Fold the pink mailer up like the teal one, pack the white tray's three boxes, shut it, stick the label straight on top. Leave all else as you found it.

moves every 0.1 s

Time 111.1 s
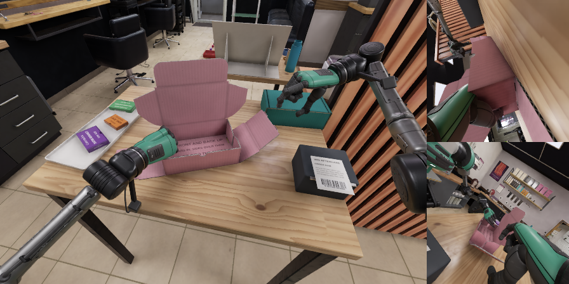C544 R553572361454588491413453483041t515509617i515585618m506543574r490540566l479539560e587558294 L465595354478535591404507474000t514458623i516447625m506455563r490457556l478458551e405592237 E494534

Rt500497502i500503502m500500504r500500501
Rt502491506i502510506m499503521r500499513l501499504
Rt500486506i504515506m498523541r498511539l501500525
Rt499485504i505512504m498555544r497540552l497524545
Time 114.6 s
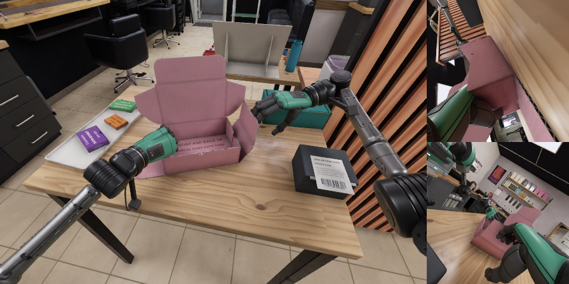C544 R537586358447584490418446483067t515506624i521589626m504587625r488588622l472588609e584570290 L465595355479533592404507475000t514458623i516447625m506455563r490457556l478458551e405592237 E494534

R467506494499500504500t500505500m500495500r499496500l500495500
R473506496t500505500i500496500m500495500r499496500
R476505497t500505500i500496500m500495500r500495500l500496500
R481505498500500499500t500504500i500496500m500496500r500495500l500497500
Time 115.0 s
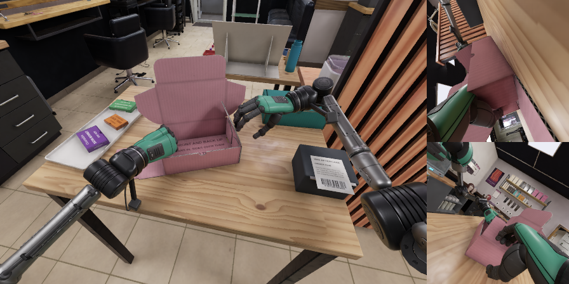C544 R526587355444582489420443484055t515512624i521582626m504581625r487583622l472583609e581575288 L465595355479533592404507475000t514458623i516447625m506455563r490457556l478458551e405592237 E494534

R485507498500500498500t500504500i500495500m500495500r500495500l500495500
R487509499500500497500t500504500i501496500m500496500r500495500
R488510499500500497500t500504500i501496500m500496500r500495500l500497500
R489511499500500496500t500504500l500498500
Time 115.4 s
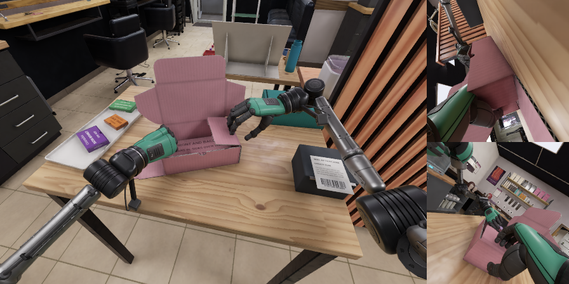C544 R520589354446583490418445484043t515517624i521575625m504574624r487576622l472578609e580576287 L465595355479533592403507475000t514458623i516447625m506455563r490457556l478458551e405591237 E494534

R488511500500500495500t500506500i500497500r500500499l500501500
R486507504501500493500t499500500i500501500m500501501r500501500l500501500
R484503506501500491500t500498500i500503500r500501500
R487504506502500488500
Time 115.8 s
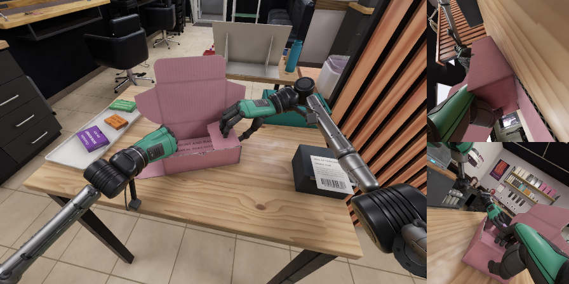C544 R515591354453588491414452483041t515519624i521575625m504576625r487576622l472578609e578576288 L465595355478533592404507475000t514458623i516447625m506455563r490457556l478458551e405592237 E494534

R492506503503500485500t500500501i499501500m500499500r500499500l500499500
R496508502503500484500t500501500i500499500
R497509501503500484500t500503500i500498500m500500501r500497500l500498500
R497511501502500484500t500507499i500497500m500499500r500495500l500495500
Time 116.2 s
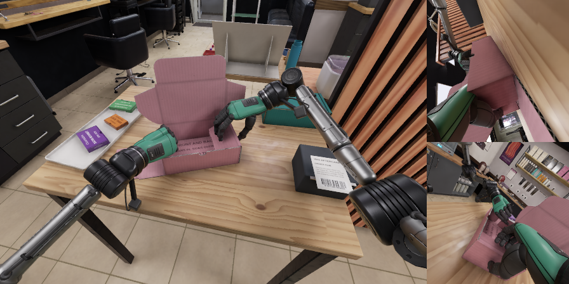C544 R513593354473596495406473481041t515519625i521575625m504576625r487575622l472577609e577573290 L465595355478533592404507475000t514458623i516447625m506455563r490457556l478458551e405592237 E494534

R498511502502500485500t500508499i500497500m500498500
R499511502502500486500t500507499i500497500m500497499r500496500l500496500
R500512502502500488500i500497500m500497500r500499500
R500513502502500490500t500505499i500497499r500499500l501498500
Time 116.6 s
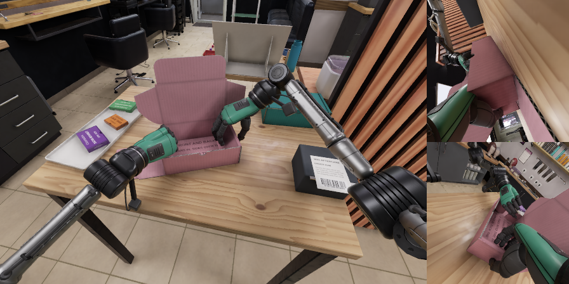C544 R514597354493600499402493481032t515526624i521571625m504573625r487570622l472572609e576571292 L465595355478533592404507475000t514458623i516447625m506455563r490457556l478458551e405592237 E494534

R501511502501500492500t501505499i500496499m500497500r500499500l501498500
R501508502501500494500t501506499r500498500l500497500
R502507502500500495500t500506499i500497500m500497499r500498499
R502504502500500497500t500506499i500497500r500497499
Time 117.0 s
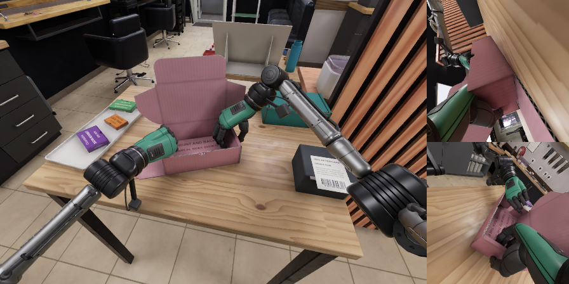C544 R515600355503600501402503481024t515530623i521568624m504570625r487569621l472569609e576570293 L465595355478533592404507475000t514458623i516447625m506455563r490457556l478458551e405592237 E494534

R503503502t500507499i500495500m500497500l500499500
R503503503t501508498i500494499m500496499l500499500
R503502503t501509498i500493499m500495499l500498500
R503501502499500501500t501509497i500492498r501497500
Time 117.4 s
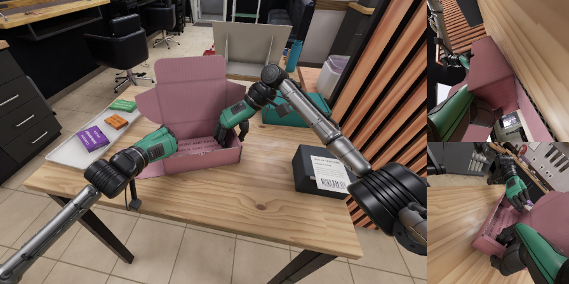C544 R516600355504600501402504480022t516532623i521568625m504569625r487568621l472567609e576570293 L465595355478533592404507475000t514458623i516447625m506455563r490457556l478458551e405592237 E494534

R504501502499500502500t501510497i499491498m500494499
R503500503t501511497i499490498r500496499l501499500
R503500503499501502500t501512497i499489498m500493498r500495499
R503499503499501503500t501513496i500489497l500498500
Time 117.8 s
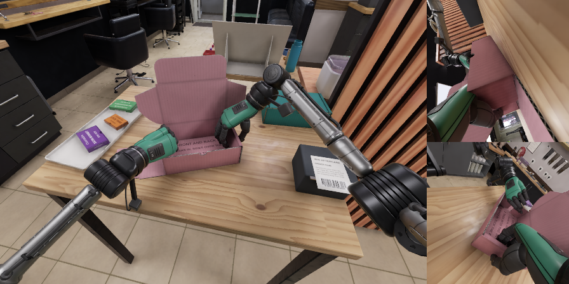C544 R516599355501600500402501480017t516534623i521566625m504567625r488567621l473566609e577570292 L465595355478533592404507475000t514458623i516447625m506455563r490457556l478458551e405592237 E494534

R502499502500500503500t501514496i500489497m501493498r500496499l500498500e505498499
Rt501514495i500489497m501493498r500496499l500498500
R500500502500500501500t501514495i499489497r500496499l500498500
Rt501515495i499490497m500495498r500496499l500498500
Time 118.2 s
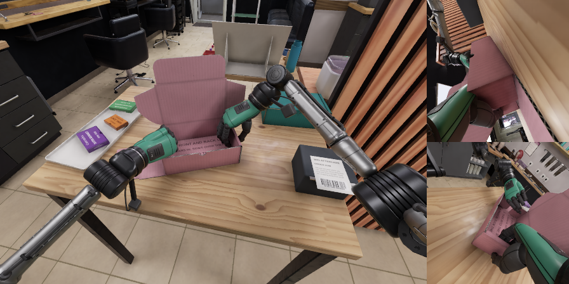C544 R517599355499600500402499480009t516538622i521561624m504562624r488563620l472563609e578570292 L465595355479533592403507475000t514458623i516447625m506455563r490457556l478458551e405592237 E494534

Rt501516494i500490496m500495498
Rt501518493i500489496m500494498l500498500
Rt502518493i500490497m500495499r500500501
Rt502519492i499489497r500499500
Rt502521491i499488496m500494498l500498500
Rt502523490i499487495m500493498r500498500l500497500
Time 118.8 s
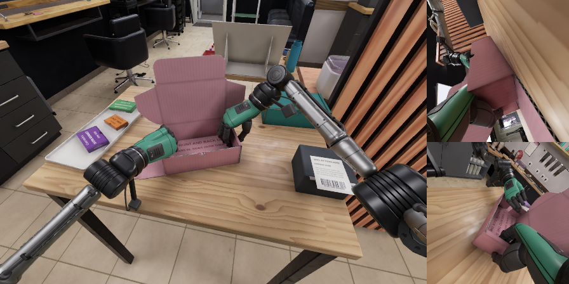C544 R517599355498600500402499481004t515539623i520558624m504559624r487561621l472561610e578570292 L465595355479533592403507475000t514458623i516447625m506455563r490457556l478458551e405592237 E494534

Rt503524489i500486494l501497499
Rt503526488i500485494m500492497l501497499
Rt503527487r501497499l501497499
Rt502521491i499489496m500494498r500498499l501498500
R499501501t501507498i499496499m500498500r500499500l500499500
R500501501500500501500t500499500i500501500m500501500r500501500l500501500
R501499502499501507500i500502500m500502500r500502500l500502500
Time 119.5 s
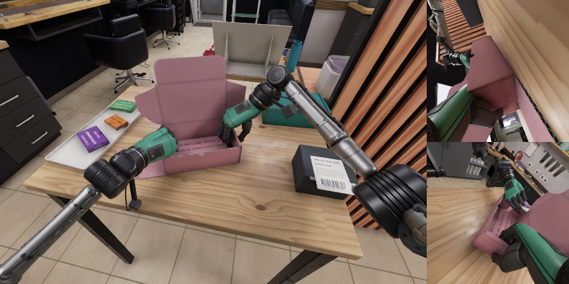C544 R517599355497600500402497480007t515537623i521559625m504560625r488561621l472561610e578570292 L465595355478533592404507475000t514458623i516447625m506455563r490457556l478458551e405592237 E494534

R501497502497501513500t500499499m500502499r500503500l500503500
R501497502496500517500t500499500i500502500m500502500r500503500l500503500
R501497502496500517500t500499500i500502500m500502500l500503500
R501497502497500517500t500499499i500501499l500502500
